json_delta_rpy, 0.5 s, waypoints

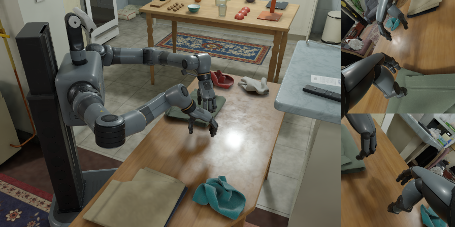R 559 -210 814, -1 0 -100, 100 -7 -1, 70, tips 17 3 124, 27 90 125, 6 90 125, -16 90 121. L 605 -20 804, -4 17 -99, -21 96 17, 56, tips 17 -10 123, 27 -83 125, 6 -83 125, -16 -83 121. Base. Camera 306 -1277 1657, 9 82 -57, 99 -12 -1

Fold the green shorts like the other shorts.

{"right": {"position": {"x": 0.0, "y": 0.1, "z": 0.1}, "thumb": {"thumb_x": 0.1, "thumb_y": 0.1, "thumb_z": 0.0}, "index": {"index_x": -0.4, "index_y": 0.2, "index_z": 0.0}, "middle": {"middle_x": 0.0, "middle_y": 0.3, "middle_z": -0.1}, "ring": {"ring_x": 0.0, "ring_y": 0.2, "ring_z": 0.0}}, "left": {"position": {"x": 0.5, "y": 4.3, "z": -49.1}, "rotation": {"roll": 0.3, "pitch": -0.2, "yaw": -0.5}, "grip": 0.56, "thumb": {"thumb_x": 0.0, "thumb_y": -1.0, "thumb_z": 0.0}, "index": {"index_x": 0.0, "index_y": 1.0, "index_z": 0.0}, "middle": {"middle_x": 0.0, "middle_y": 0.2, "middle_z": 0.0}, "ring": {"ring_x": 0.0, "ring_y": 1.0, "ring_z": 0.0}}}
